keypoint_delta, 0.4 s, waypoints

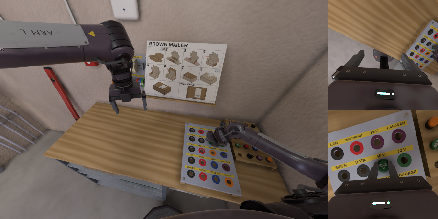R 321 659 383, 16 91 39, 93 0 -37, 28. L -148 338 355, 0 100 0, 98 0 18, 110. Base. Camera 738, 0 69 72, 100 0 0

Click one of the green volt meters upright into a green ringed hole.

R501500500490500503509500495 L500500500500500499500500499 B500500500
